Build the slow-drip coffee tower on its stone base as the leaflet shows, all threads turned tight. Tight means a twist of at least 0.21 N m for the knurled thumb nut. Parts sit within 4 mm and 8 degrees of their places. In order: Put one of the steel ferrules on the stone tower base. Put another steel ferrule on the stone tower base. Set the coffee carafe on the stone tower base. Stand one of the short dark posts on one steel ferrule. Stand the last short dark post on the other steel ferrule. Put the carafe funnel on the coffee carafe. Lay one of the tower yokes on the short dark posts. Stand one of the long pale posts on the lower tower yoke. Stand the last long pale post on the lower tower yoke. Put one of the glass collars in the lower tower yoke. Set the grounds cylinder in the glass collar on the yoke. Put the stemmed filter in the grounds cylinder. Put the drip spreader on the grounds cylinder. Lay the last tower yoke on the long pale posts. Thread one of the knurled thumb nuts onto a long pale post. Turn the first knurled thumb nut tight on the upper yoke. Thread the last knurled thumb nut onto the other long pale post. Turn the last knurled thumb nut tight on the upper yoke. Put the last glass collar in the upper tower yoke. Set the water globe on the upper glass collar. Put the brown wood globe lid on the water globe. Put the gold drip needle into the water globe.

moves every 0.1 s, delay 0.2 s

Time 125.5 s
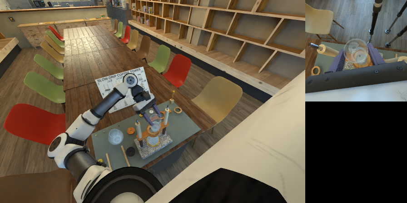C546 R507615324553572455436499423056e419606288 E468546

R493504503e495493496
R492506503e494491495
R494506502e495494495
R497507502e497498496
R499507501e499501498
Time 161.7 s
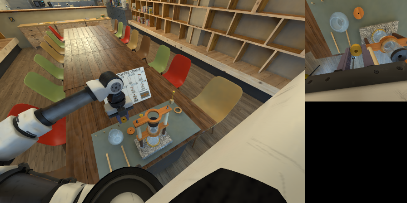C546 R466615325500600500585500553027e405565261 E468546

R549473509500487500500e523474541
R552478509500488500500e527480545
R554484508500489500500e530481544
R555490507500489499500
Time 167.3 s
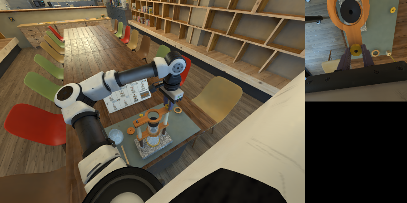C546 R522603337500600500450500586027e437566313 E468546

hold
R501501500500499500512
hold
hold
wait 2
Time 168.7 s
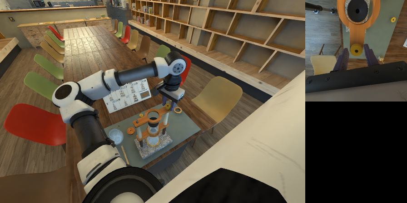C546 R522603337500600500422500563039e436563312 E468546

R500500500500445500500
R499500500500445500500
R499500500500445500500e500477490
R500500500500445500500
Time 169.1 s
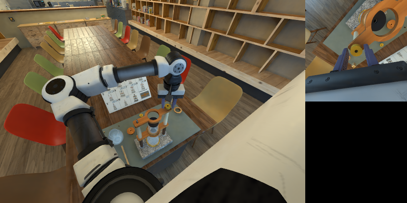C546 R522603337500600500400500491039e436555309 E468546

R501500500500445499500e500493497
R500500500500445499500
R500500500500445500500e498504501
R499500500500445501500e500500500
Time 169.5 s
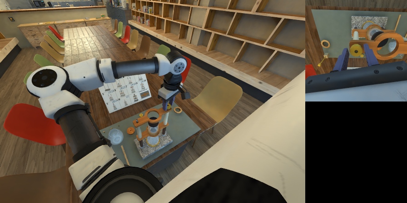C546 R522603337500600500436500423039e436548307 E468546

R501500500500445500500e499506502
R500500500500445500500e500500500
R500500500500445500500e500500500
R500500500500445500500e499499499
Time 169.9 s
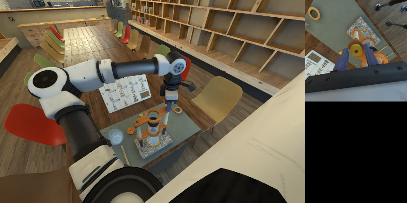C546 R522603337500600500508500400039e436548307 E468546

R500500500500445500500e500501500
R500500500500445500500e500503501
R500500500500445500500e500497499
R500500500501446500500e501501501
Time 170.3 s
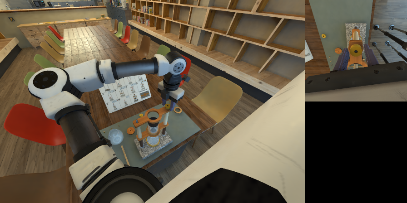C546 R522603337500600500576499435039e436548307 E468546

R500500500500446501500
R500500500500445500500e501502501
R500500500500445500500e500499499
R500500499500445500500e499506502
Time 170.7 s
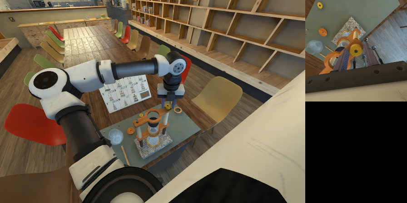C546 R522603337500600500600500505039e436548307 E468546

R499500500500445500500e500500500
R500500500500450500500
R500500500500460500500
R500500500500474500500
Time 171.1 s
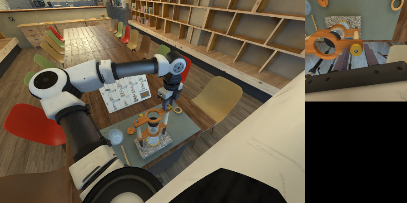C546 R522603337501600500567500574039e436549307 E468546

R500500500500487500500
hold
R500500500
R500500500500501500480
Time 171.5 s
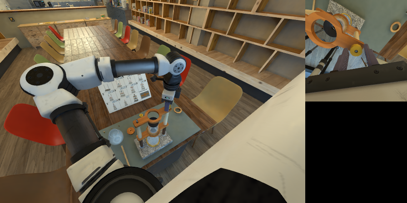C546 R522603337500600500532500595039e436544305 E468546

hold
hold
hold
hold
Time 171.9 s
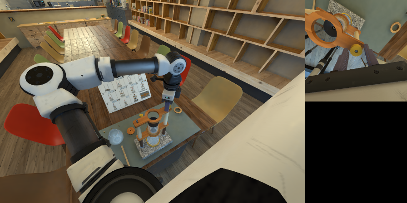C546 R522603337500600500532500595039e436544305 E468546

hold
R500500500500507500500
R500500500500520500500e499511505
R500500500500535500500
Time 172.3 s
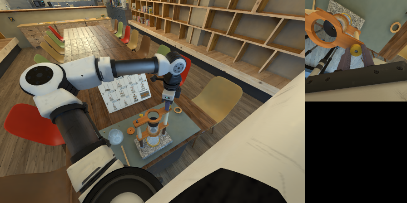C546 R522603337500600500533500595027e436544305 E468546

R500500500500547500500
R500500500500553500500e500522509
R501500500500556500500
R501500500500556500500
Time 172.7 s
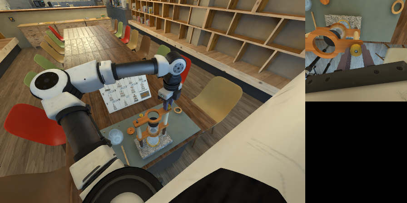C546 R522603337500600500576500565027e436550307 E468546

R501500500500556500500
R500500500500556500500
R500500500500556500500e500504501
R501500500500556500500
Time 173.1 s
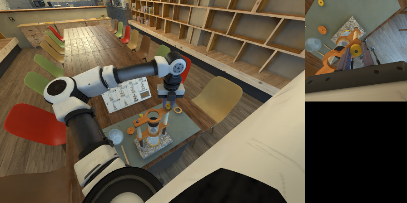C546 R522603337500600500600500492027e436558310 E468546

R501500500500556500500e500497499
R500500500500556500500e500500500
R500500500500556500500
R500500500500556500500e500500500
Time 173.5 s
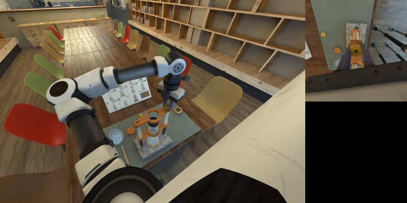C546 R522603337500600500572500430027e436560311 E468546

R501500500500556500500
R501500500500556500500e500493498
R500500500500556500500e501496499
R500500500500556500500
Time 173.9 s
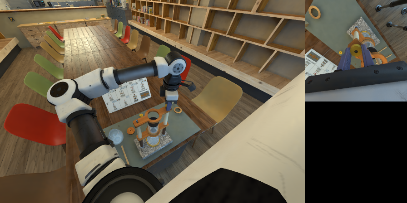C546 R522603337500600500492500400027e436560311 E468546

R500500500500556500500e501499500
R500500500500556500500
R501500500500556500500e500499500
R500500500500556500500e501496499
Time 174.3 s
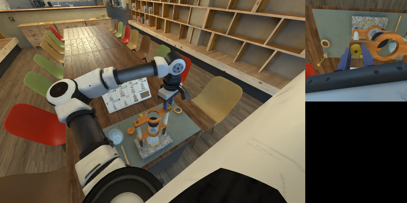C546 R522603337501600500423501436027e436560311 E468546

R501500500500556500500
R500500500500556501500e501500501
R500500500500556500500e500500500
R501500500500556500500
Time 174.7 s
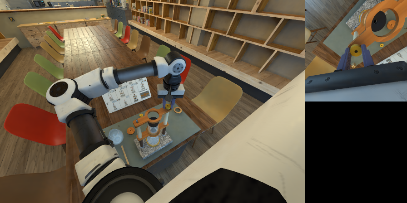C546 R522603337500600500400500509027e436560311 E468546

R501500500500556500500
R501500500500551500500
R501500500500541500500
R501500500500527500500
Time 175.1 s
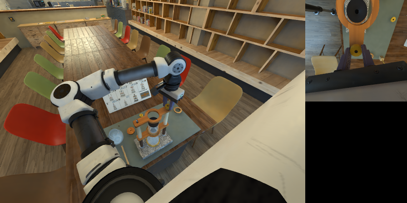C546 R522603337500600500429500571027e436563312 E468546

hold
R501500500500503500500
hold
hold
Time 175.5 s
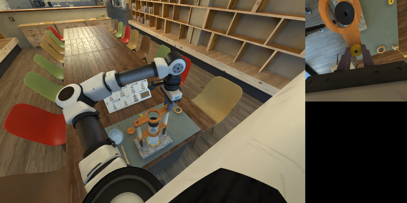C546 R522603337500600500464500593027e437566313 E468546

R501500500500500500512
hold
hold
hold
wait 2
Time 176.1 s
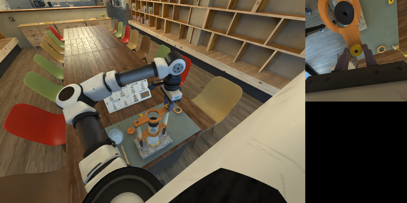C546 R522603337500600500464500593039e437567313 E468546

R499499500500492500500
R500500500500479500500
R500500500500465500500
R500500500500454500500
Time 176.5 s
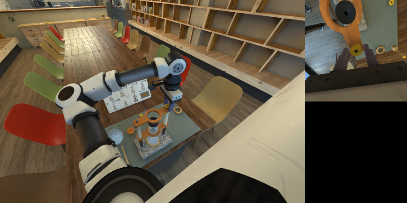C546 R522603337500600500461500592039e437566313 E468546

R499500500500448500500
R500500500500445500500
R500500500500445500500
R500500500500445500500
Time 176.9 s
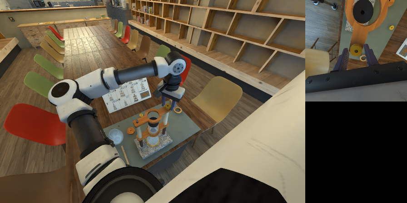C546 R522603337500600500411500546039e436561311 E468546

R500500500500445500500
R499500500500445500500
R499500500500445500500
R500500500500445500500e500491496
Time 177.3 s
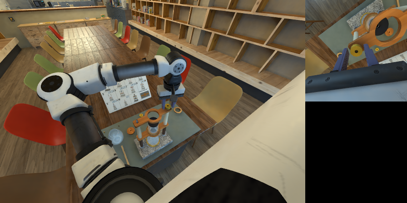C546 R522603337500600500404500470039e436553309 E468546

R500500500500445500500
R500500500500445500500e499501500
R500499500501445500500e500500500
R501500500501446500500e498506502
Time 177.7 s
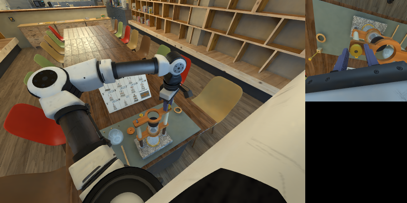C546 R522603337500600500453500412039e436548306 E468546

R500500500500445500500e500501500
R500500500500445500500e500500500
R500500500500445500500e500500500
R500500500500445500500e499501500
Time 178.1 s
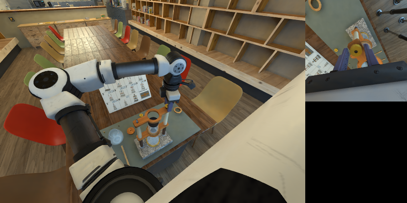C546 R522603337500600500528500404039e436548307 E468546

R500500500500445500500e499503501
R500500500500445500500e500497499
R500500500500445500500e500501500
R500500500500445500500e500496498
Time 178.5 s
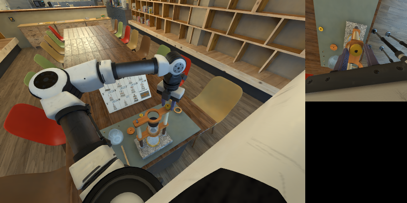C546 R522603337500600500587500451039e436549307 E468546

R500500500500445500500e500501500
R500500500500445501500e500498500
R500500500500446500500e500505502
R500500500500445500500e500500500
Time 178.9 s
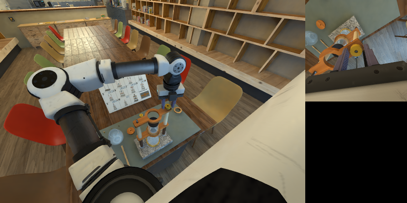C546 R522603337501600500597500526039e436548306 E468546

R500500500500450500500
R500500500500460501500e500499500
R500500500500474500500e499508503
R500501500500488500500
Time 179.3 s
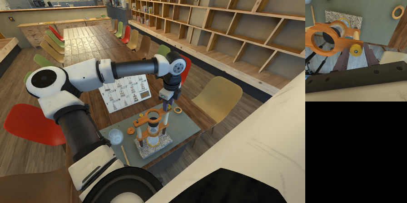C546 R522603337500600500555500584039e436547306 E468546

R500500500
hold
R500500500500500500480
hold
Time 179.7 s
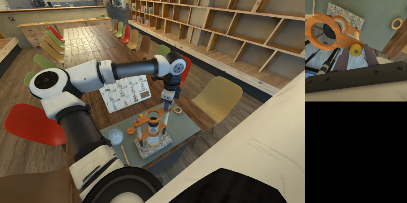C546 R522603337500600500540500592039e436549307 E468546

hold
hold
hold
hold
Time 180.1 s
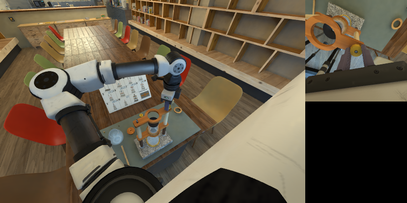C546 R522603337500600500540500592028e436549307 E468546

R501500500500507500500e500507503
R501500500500520500500
R501500500500535500500
R501500500500547500500
R501500500500553500500
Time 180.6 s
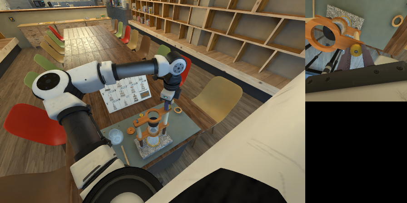C546 R522603337500600500551500586027e436551308 E468546

R501500500500555499500e500521507
R501500500500555499500e500516505
R501500500500555500500e499504501
R501500499500555500500
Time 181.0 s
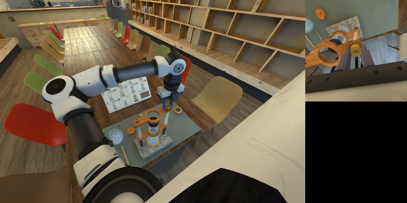C546 R522603337500600500594500533027e436558310 E468546

R500500500500555500500e500498499
R500500500500556500500e501499500
R500500500500555500500
R500500500499555500500e501498500
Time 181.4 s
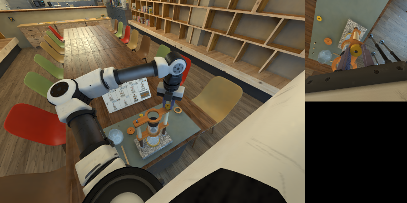C546 R522603337500600500591500458027e436560311 E468546

R500500500499555500500
R500500500500555500500e501499500
R500500500500555500500e499498499
R500500500500555500500
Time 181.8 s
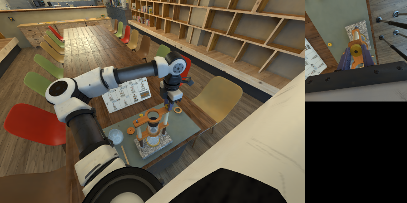C546 R522603337500600500535500406027e436560311 E468546

R500500500500555500500e500500500
R500500500500555500500e501499500
R500500500500555500500
R500500500500555500500e500498499
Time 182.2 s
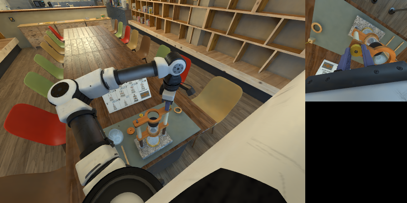C546 R522603337500600500459500409027e436560311 E468546

R500500500500555500500
R500500500500555500500e500497499
R500500500500555500500e501498500
R501500500500555500500
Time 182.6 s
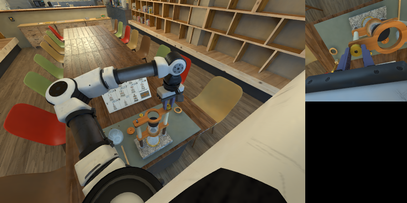C546 R522603337500600500411500455027e436560311 E468546

R500500500500555500500e501499500
R501500500500555500500e501498500
R501500500500555500500
R501500500500550500500
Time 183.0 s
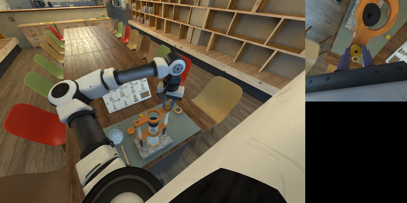C546 R522603337500600500408500539027e436561311 E468546

R501499500500541500500
R501499500500527500500
R501499500500513500500
hold
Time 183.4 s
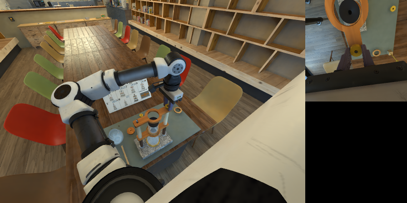C546 R522603337500600500454500589027e436564312 E468546

hold
R501499500500499500512
hold
hold
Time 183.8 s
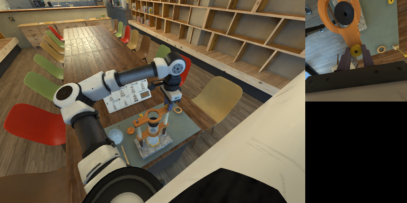C546 R522603337500600500465500593027e436565312 E468546

hold
R500500500500498500500
R500501500500487500500
R500501500500472500500
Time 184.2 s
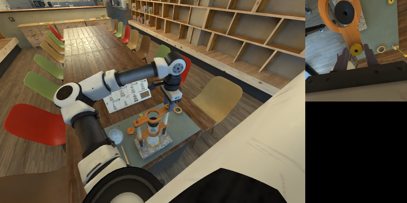C546 R522603337500600500464500593039e436565313 E468546

R499500500500458500500
R499499500500450500500
R500500500500447500500
R500500500500445500500e500476492
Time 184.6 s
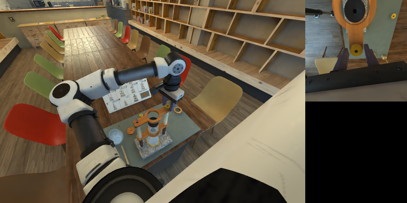C546 R522603337501600500428500569039e436562311 E468546

R500500500500445500500
R500499500500445500500
R500500500500445500500
R500500500500445500500e500490496
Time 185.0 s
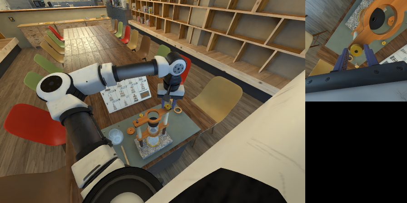C546 R522603337500600500400500500039e436553309 E468546

R500500500500445500500e500498499
R500500500500445500500e499504501
R500500500500445500500e499502500
R500500500500445500500e499498499
